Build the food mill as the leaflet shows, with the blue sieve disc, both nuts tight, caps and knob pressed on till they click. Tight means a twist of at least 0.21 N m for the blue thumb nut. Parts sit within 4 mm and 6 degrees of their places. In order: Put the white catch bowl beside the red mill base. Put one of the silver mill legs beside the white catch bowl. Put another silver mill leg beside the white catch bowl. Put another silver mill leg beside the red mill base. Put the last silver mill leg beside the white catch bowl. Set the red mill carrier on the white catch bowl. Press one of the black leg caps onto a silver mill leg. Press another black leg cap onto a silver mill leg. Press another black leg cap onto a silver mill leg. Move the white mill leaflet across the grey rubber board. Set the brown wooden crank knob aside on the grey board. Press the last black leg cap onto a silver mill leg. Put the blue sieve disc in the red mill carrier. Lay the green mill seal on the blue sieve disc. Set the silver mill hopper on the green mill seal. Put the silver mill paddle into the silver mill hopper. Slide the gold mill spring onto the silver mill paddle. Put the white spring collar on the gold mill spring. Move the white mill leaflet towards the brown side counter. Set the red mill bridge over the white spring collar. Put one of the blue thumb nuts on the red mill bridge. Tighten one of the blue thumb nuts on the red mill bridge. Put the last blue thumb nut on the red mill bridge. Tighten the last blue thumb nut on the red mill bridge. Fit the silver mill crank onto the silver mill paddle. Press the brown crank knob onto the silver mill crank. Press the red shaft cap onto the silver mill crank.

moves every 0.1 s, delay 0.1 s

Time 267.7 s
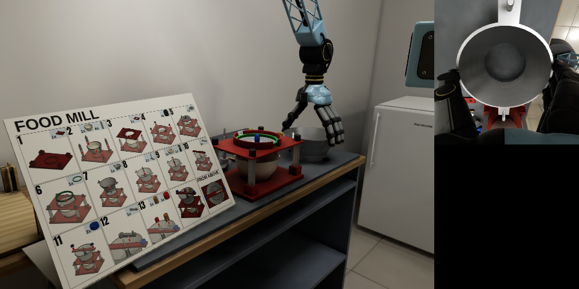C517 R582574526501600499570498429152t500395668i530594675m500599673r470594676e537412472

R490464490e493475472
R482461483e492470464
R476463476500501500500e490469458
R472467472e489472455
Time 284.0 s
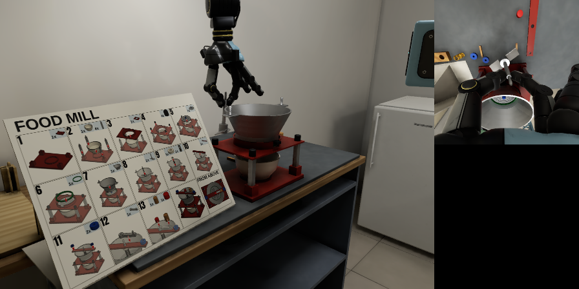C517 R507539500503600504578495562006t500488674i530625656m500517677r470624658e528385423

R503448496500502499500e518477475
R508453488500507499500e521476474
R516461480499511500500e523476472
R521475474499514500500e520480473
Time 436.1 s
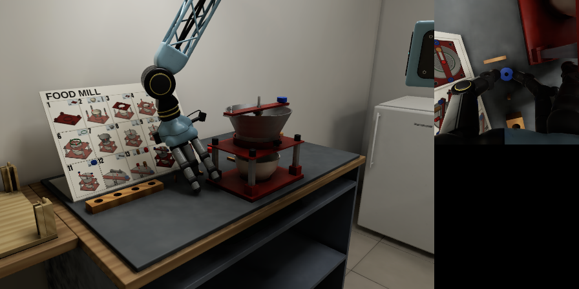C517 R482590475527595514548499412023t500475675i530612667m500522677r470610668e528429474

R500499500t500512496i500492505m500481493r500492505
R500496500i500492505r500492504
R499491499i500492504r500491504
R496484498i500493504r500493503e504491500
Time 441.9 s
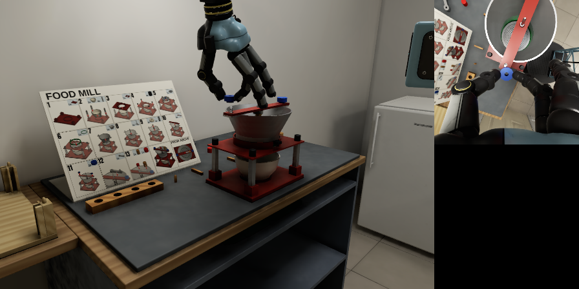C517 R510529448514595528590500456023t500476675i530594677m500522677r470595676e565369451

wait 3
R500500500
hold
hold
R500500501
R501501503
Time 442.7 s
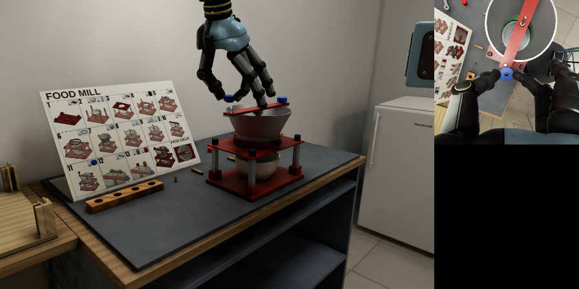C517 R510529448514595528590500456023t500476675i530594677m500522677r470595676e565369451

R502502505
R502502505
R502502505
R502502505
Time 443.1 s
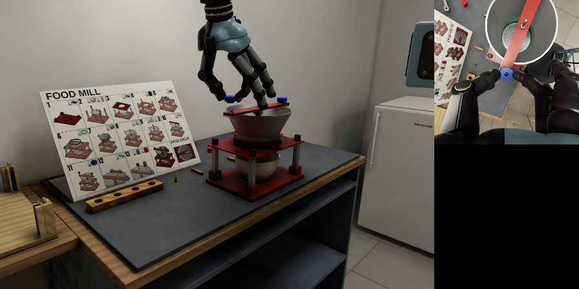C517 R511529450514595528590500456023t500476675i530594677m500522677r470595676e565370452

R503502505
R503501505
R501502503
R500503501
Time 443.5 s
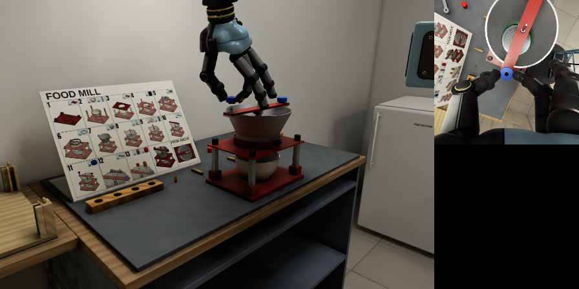C517 R511530452514595528590500456023t500476675i530594677m500522677r470595676e565370453

R500504500
R500504500
R500505500
R500505499
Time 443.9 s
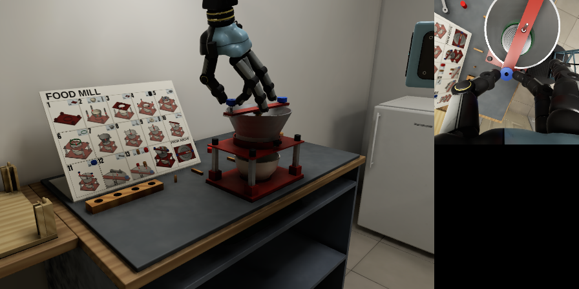C517 R511532452514595528590500456023t500476675i530594677m500522677r470595676e564371453

R500505499
R500505500
R500505501
R500505500
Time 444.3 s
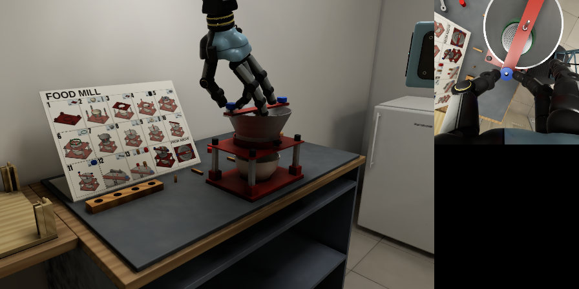C517 R511534452514595528590500456023t500476675i530594677m500522677r470595676e562373454

R501504500
R501504500
R500500500
R500499500
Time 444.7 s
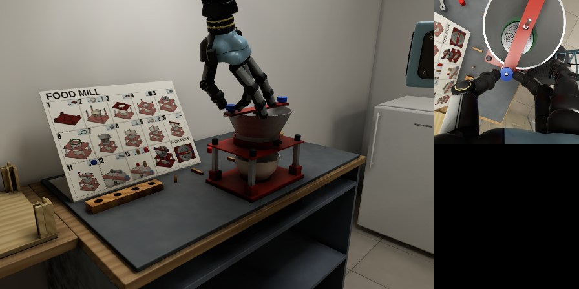C517 R511535452514595528590500456023t500475675i530594677m500522677r470595676e561373454

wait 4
Rt500507498m500490497
R501500500t500501500m500499500
Rt500499500m500501500
hold
Rt500499500
Rm500501500
Rt500497500i500502499m500504500r500502499
Rt500496500
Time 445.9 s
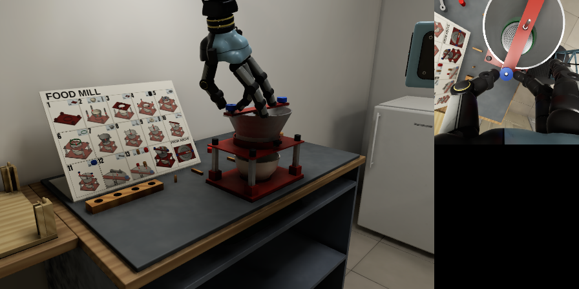C517 R511535452514595528590500456028t500473676i530594677m500524678r470595676e562373454

hold
Rt500498500i500508496r500508497
Ri500517491r500514492
Ri500517490m500501500r500516490
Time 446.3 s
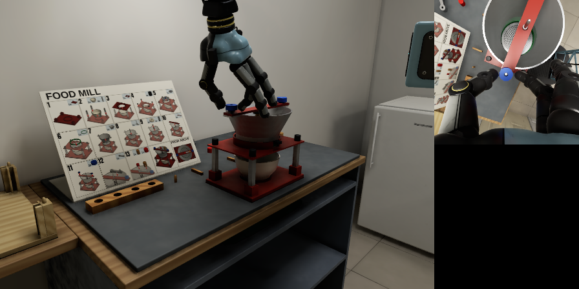C517 R512535452514595528590500456035t500470676i530600674m500527678r470601673e562373454

R500499501497500502500i500516489r500516489
R500499502492500504500i500511491r500512492
R501498504489500506500i500510492r500508495
R501499504488500507500i500507494r500506495
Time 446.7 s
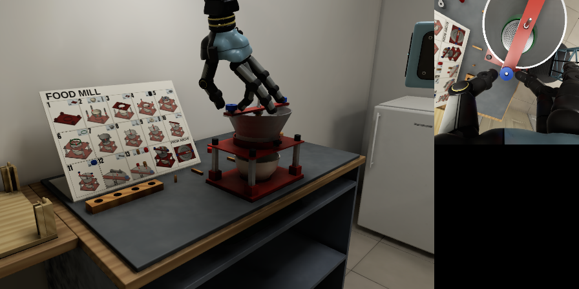C517 R511535452511597521590500456035t500470676i530619662m500528678r470619662e568372458

R501500502487500507500r500504496
R501500502487500506500r500503497
R501500503489491505500
R501500501494474503500
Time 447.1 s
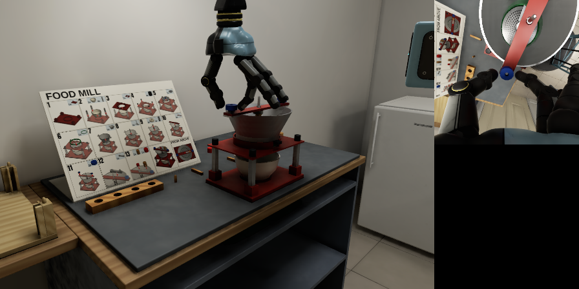C517 R511535453502600503591500457035t500470676i530624657m500528678r470624657e580374469

R500501500498461501500r500501500
R500501499500456500500
R500501500500464500500
R501501500500482500500
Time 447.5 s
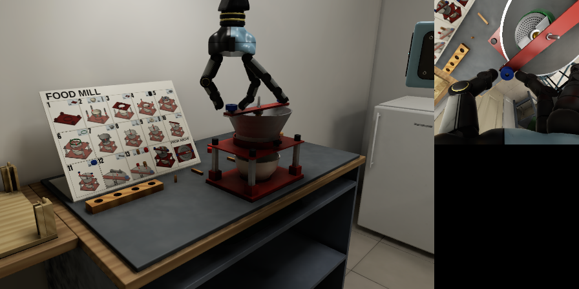C517 R512535453500600500599500513035t500470676i530624657m500528678r470625656e585380478

hold
hold
hold
R501500501t500503500m500498500
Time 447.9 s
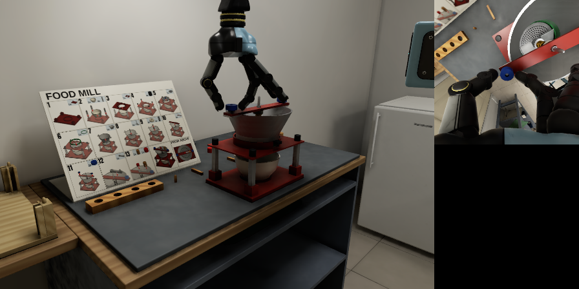C517 R512535453500600500598500522035t500470676i530624657m500528678r470625657e585380478

Rt500505500m500496500
Rm500496500
Rt500505500m500496500
Rt500502500m500496500
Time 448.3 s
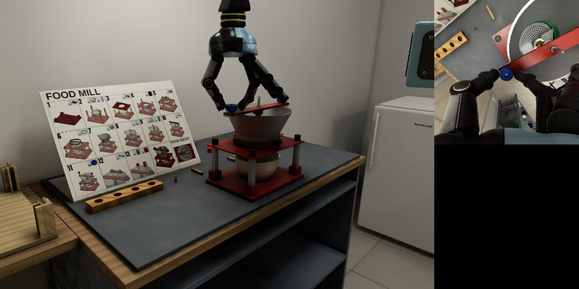C517 R512535453500600500598500522029t500473676i530624657m500525678r470625657e585380478

R500500500500504500500t500499500m500496500
R500500500500520500500t500503499i500499501m500496499r500499501
R500500500500537500500t500507498i500494505m500492497r500496504
R500500500500546500500t500510497i500493506m500488496r500492506e490487481
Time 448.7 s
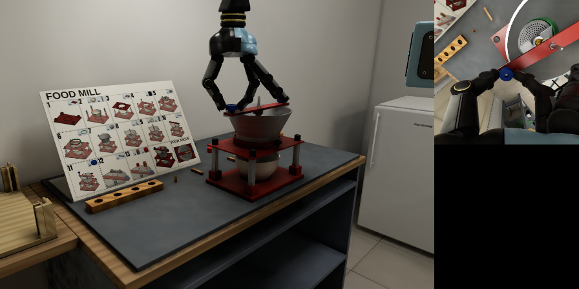C517 R512535453500600500600500509027t500473676i530624657m500523678r470625657e584379477

R500499500500548500500i500492506r500492507
R501499500500548500500t500509497i500492506m500488496r500492506
R500499499500548500500i500492506r500492506
R500499499500548500500i500492505r500492506
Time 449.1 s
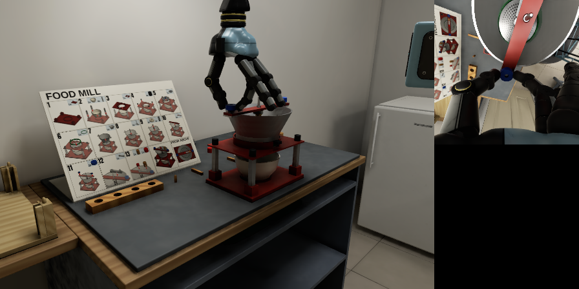C517 R512535453500600500575500434024t500475676i530614665m500523678r470615665e578372465

R500499500500549500500i500492505r500492505
R500499500500550500500i500492505r500493505
R499499500500551500500i500492505r500496502
R500499500500552500500i500492505r500496502
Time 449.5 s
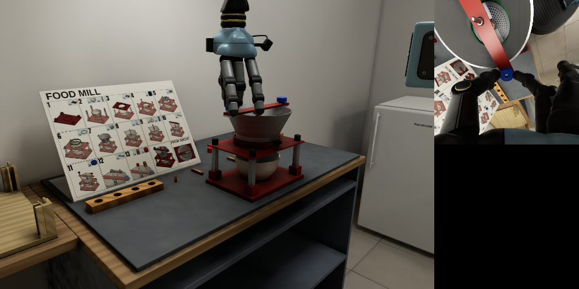C517 R512535453500600500510500400024t500475676i530605671m500523678r470607671e572368455

R500499500500552500500i500493504r500501499
R500499500500552500500
R499499500500552500500
R499499500500553500500
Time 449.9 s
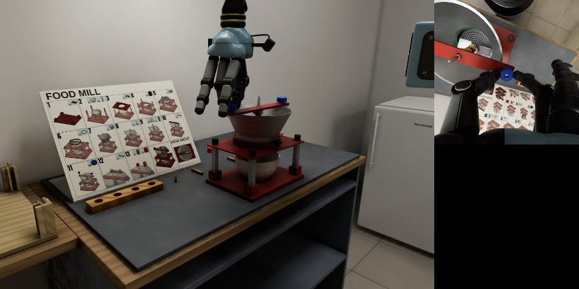C517 R512535453500600500444500417024t500475676i530598675m500523678r470602674e568365447

R500500500500553500500
R500500500500552500500
R500499500500552500500
R501499501500552500500
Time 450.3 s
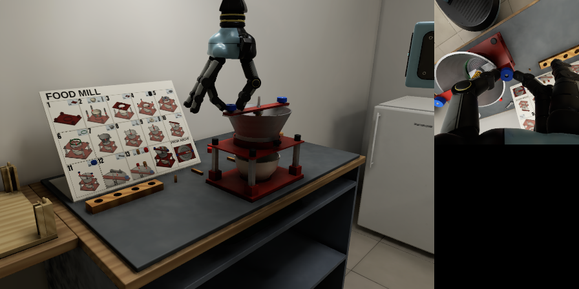C517 R511535453500600500400500493024t500475676i530597676m500523678r470603673e562364436

R501499501500552500500
R500500500500552500500
R500500500500552500500
R501500500500552500500
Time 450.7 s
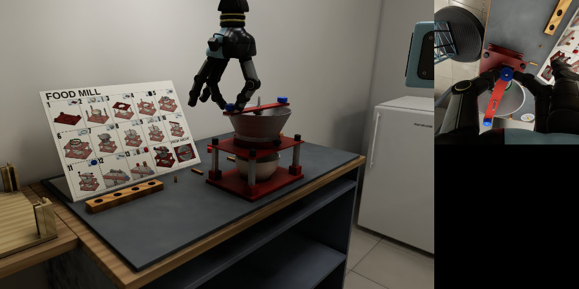C517 R511535453500600500425500567024t500475676i530597676m500523678r470603673e557363428

R501499500500552500500
R501499500500553500500
R500500501500553500500
R500500501500544500500
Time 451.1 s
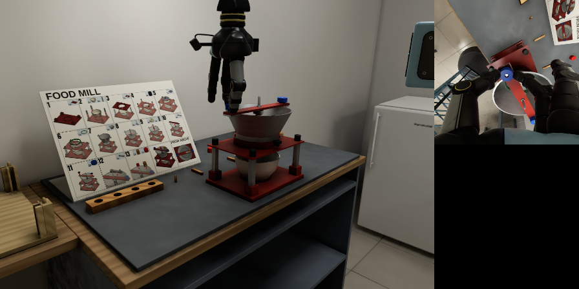C517 R512535453500600500496500600024t500475676i530597676m500523678r470603673e553364419

R500499500500523500500
R501499500
hold
hold
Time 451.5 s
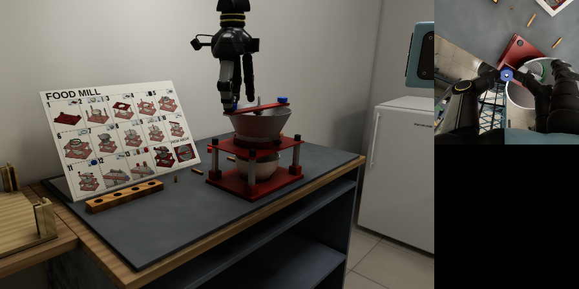C517 R512535453500600499527501596024t500475676i530597676m500523678r470603673e551364417

hold
Rt500505499m500492498r500503498
Rt500501500m500499500r500501500
Rt500499500m500501500
hold
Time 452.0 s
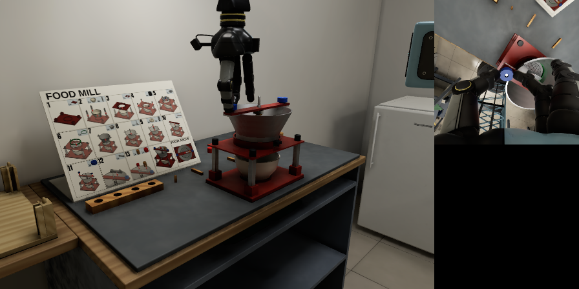C517 R512535453500600500526500597026t500474676i530597676m500523678r470603674e551364417

Rt500499500m500501500
hold
Rt500496500i500503498m500504500r500501499
Rt500493499i500514492m500506500r500511493
Rt500493499i500517490m500506500r500514491
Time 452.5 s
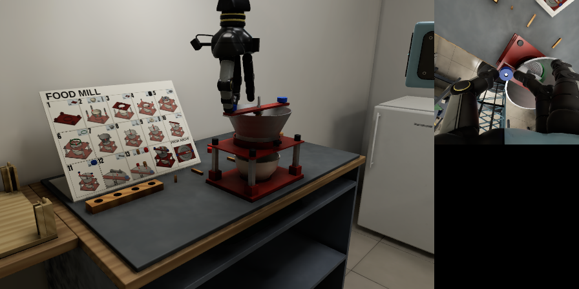C517 R512535453500600500526500597031t500471676i530598675m500526678r470604673e551364417

Rt500496500i500516490r500516488
Rt500499500i500514490r500511491
Ri500511491r500508493
Ri500508493
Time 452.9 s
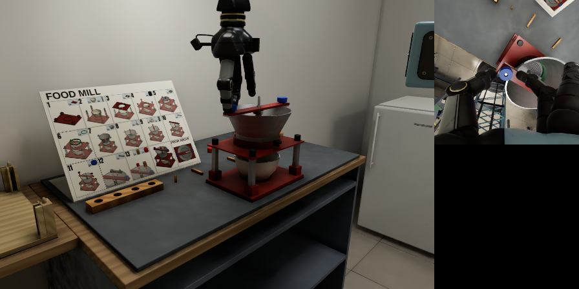C517 R512535453500600500526500597041t500466676i530618662m500531678r470621660e551364417

Rr500503498
hold
hold
hold
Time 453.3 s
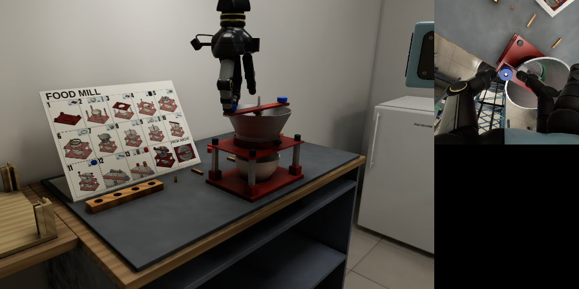C517 R512535453500600500526500597041t500466676i530624657m500531678r470624658e551364417

Rr500501499
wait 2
R500499500500476500500m500499500
R500499500500452500500t500503500i500498501m500494499r500500499
R500499500500444500500t500501500i500501500m500499500r500501498
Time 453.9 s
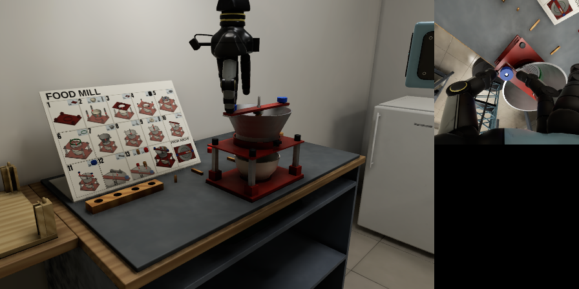C517 R512535453500600500491500600039t500467676i530624658m500530678r470623659e554363420

R499500499500443500500r500503497
R499500499500443500500
R500500500500444500500r500505496
R500500500500444500500r500505496
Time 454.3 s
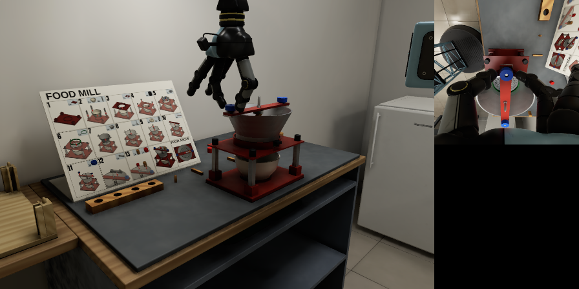C517 R511535453500600500418500558038t500468676i530625657m500529678r470622659e558363429

R500500500500443500500r500503497e514501525
R500500500500443500500
R501500501500444500500
R500500500500445500500r500503497
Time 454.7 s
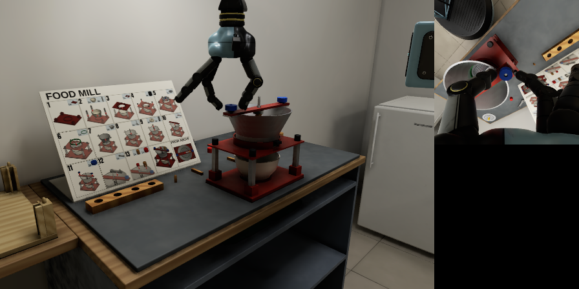C517 R511535453500600500401500485038t500468676i530625657m500529678r470622659e563363437

R500500499500448500500
R500500500500467500500
hold
R500500500500499500500
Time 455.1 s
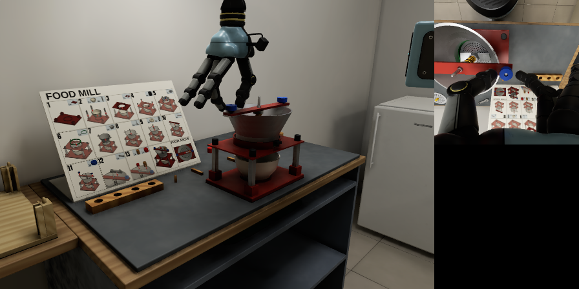C517 R511535453500600500428500431038t500468676i530625657m500529678r470622659e567365444

hold
R500500500500498500500
R500500500500480499500
R500500500500459499500
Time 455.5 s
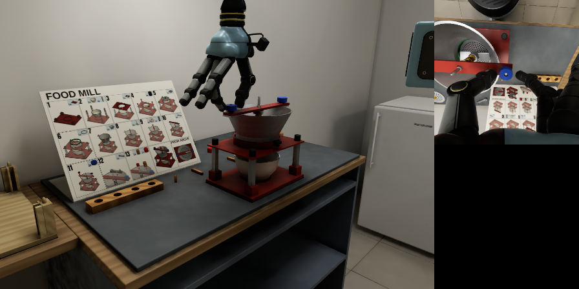C517 R511535453500600500432500427038t500468676i530625657m500529678r470622659e567365445

R500500500500449500500
R501500500500447500500
R500500500500448500500
R500501500500449500500
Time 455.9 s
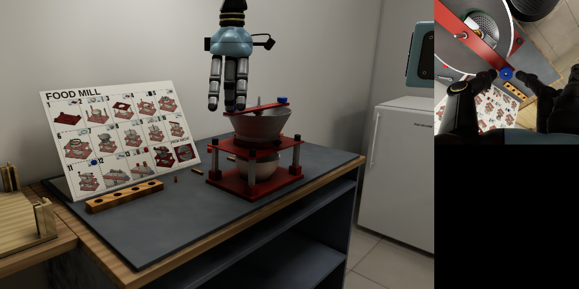C517 R511535453500600501511501401038t500468676i530625657m500529678r470622659e573368456

R500500500500449500500
R501500500500450500500
R500500500500451500500
R500502500499452500500
